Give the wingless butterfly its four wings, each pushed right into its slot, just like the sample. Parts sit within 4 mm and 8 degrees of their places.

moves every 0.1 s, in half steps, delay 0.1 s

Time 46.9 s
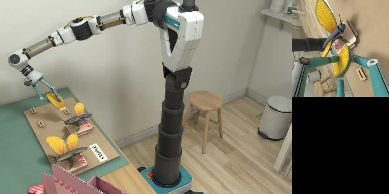C534 R393720565569570480445568549000t500492699i504504699m496504699e425631601

R552510480495528483500
R551514477496522486500
R544518475496516491500
R534518477
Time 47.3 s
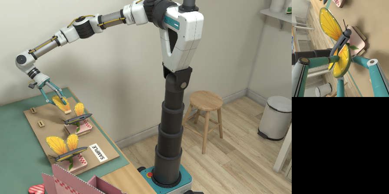C534 R401722561571562468460573555000t500492699i504504699m496504699e426633612

R522512484499504498500
R513506490
hold
hold
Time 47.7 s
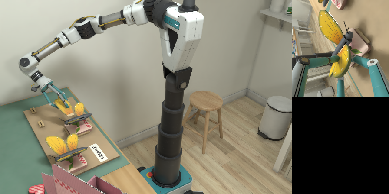C534 R404724558571561466463574556000t500492699i504504699m496504699e427635615

R504496500
hold
R506498500
R509502496499500503500
R513506495500500504500
R514508492
R512508493
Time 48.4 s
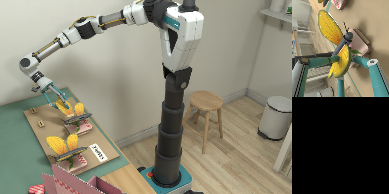C534 R404725557571562465462574555000t500492699i504504699m496504699e427635616

R510508492
R510506492
R510506492499500498500
R510508494497498497500
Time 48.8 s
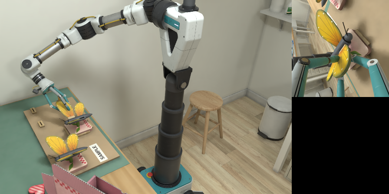C534 R405727556570562465462574556000t500492699i504504699m496504699e428636616

R508510494494498496500
R507510495491500495500
R505510496491500495500
R507506497491500495500
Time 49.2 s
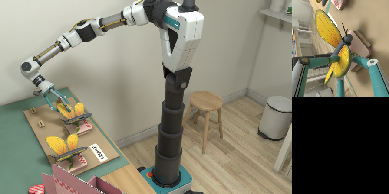C534 R406729555572560464463576553000t500492699i504504699m496504699e428638612

hold
hold
hold
hold
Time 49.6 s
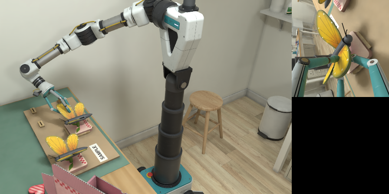C534 R406729555573556462465579550000t500492699i504503699m496503699e429640608

Rt500510497i489493495m512492495
Rt500499500i500500501m500500501
Ri501500500m499500500
Rt500499500i501501500m499501500
Rt500499500i501501499m499501499
Rt500498499i502501499m498501499
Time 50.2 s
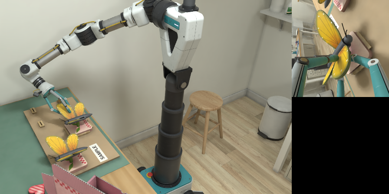C534 R406730554573556462465579550004t500489699i506505699m494505700e429641608

Rt500491500i509504500m491504500
Rt500488500i512506500m488506500
Rt500492501i510505501
hold
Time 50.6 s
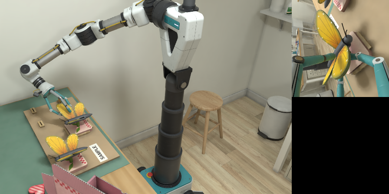C534 R406730555573556462465579550026t500479699i515510699m484510699e429641608

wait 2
R500490506
R492480518
R481464534
R473450550
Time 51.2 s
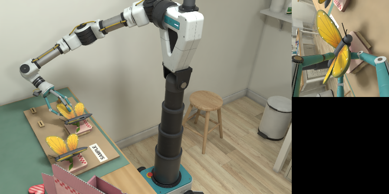C534 R406729555573557462465579550031t500478700i518511699m482511699e429640608

R465442562501496502500e490474482
R460444571501488508500e488472466
R463452567502478514500e489470463
R472468557505470522500
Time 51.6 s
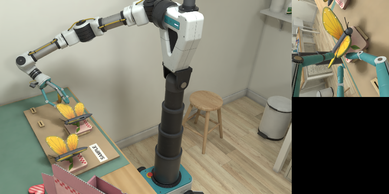C534 R399721565573558463463579550031t500478700i518511699m481511699e427636608

R482480546504464526500t500501500i499499500m500499500
R487486538505460528500t500506498i493495498m507495498
R491492532505460528500t500502500i498499500m501499500
R490494528503460529500t500504499i496497499m504498499
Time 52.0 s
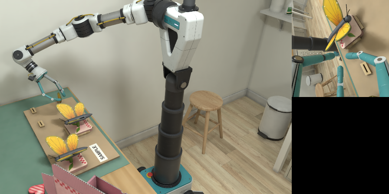C534 R394718575570568478444571542026t500480699i516510699m483510699e425630612

R491496530503460529500t500510497i488493496m511494496
R491496532503460529500t500501500i498498500m502499500
R491496532505460528500t500496502i505503502m496502502
R491498532504460526500
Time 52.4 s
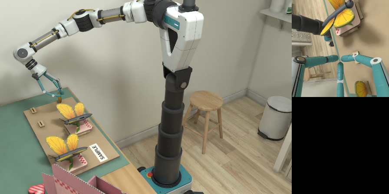C534 R391719582561579495425559528007t500488697i507504697m492505696e425625620

R490498532504460526500t500498501
R490500532503460529500e504476542
R492502534503460529500
R492502534503460529500
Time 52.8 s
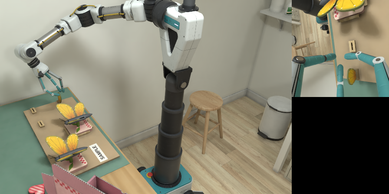C534 R387720588547588510412546510023t500482700i515509699m485509699e426621628

R494502533503460529500
R493502531503460529500
R495502530503460527500
R495504530503462527500
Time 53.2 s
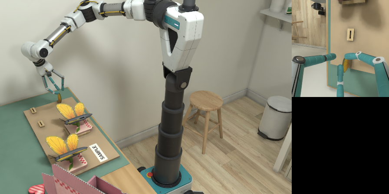C534 R384721595528594521405530489023t500482700i515509699m485509699e429618637

R495506530504462526500
R497506529505462528500
R498508527504462526500
R497508525502464525500
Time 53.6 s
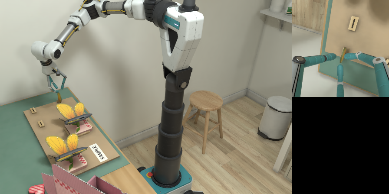C534 R382722600507596527407516468023t500482700i515509699m485509699e432617645

R497510523503468523500
R498510522502472521500
R499514518502478516500
R499522518501482513500
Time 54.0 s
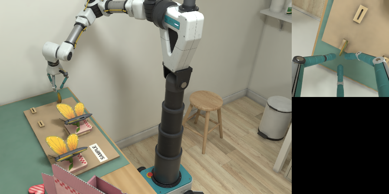C534 R379724605488595529413504451023t500482700i515509699m485509699e436617652

R498522512
R501514508500494504500
R501504502
hold
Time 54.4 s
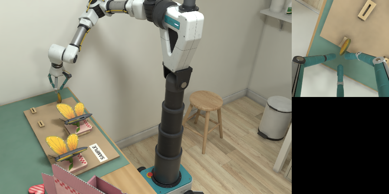C534 R378728607481594528417500444023t500482700i515509699m485509699e438618655

hold
R502516499t500503500i498499500m502499500
R502534499502500499500t500505498i494497498m505497498e490510482
R502552499t500502500i498499500m501499500
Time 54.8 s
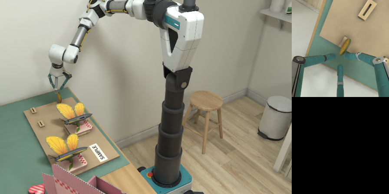C534 R378729607480594528417499444022t500482700i515509699m485509699e438619655

R502556499t500505498i494497498m506497498
R502550499t500510497i488493496m512493496
R503540501t500499501i502501501m499501501
R504522498
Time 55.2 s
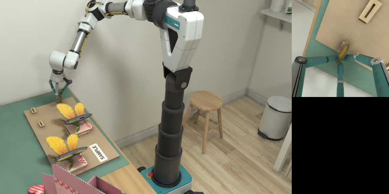C534 R378738607481594529417501444005t500490697i507504697m493504697e437622651

Rt500494502i510504503m491504503
Rt500498500i503502501m497502501
Rt500503500i497499500m502499500
Rt500505500i495497500m505498500
